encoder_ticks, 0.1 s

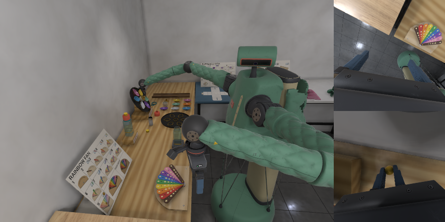R joints 101 67 -121 65 -73 59 163, 838 -798 48, 22 4 -97, 17 -98 0, 22. L joints 10 99 9 112 105 -104 24, 556 614 383, 0 0 -100, 0 -100 0, 110. Torso joints 605. Base. Camera 668 1114 934, -5 -88 -47, -99 9 -7
3192,2808,666,2786,1222,2724,3904,22,2156,3170,2151,3323,3244,870,2319,110,605,0,0,2048

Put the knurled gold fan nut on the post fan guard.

3194,2807,667,2785,1222,2727,3904,12,2156,3171,2151,3322,3244,871,2318,110,605,0,0,2048
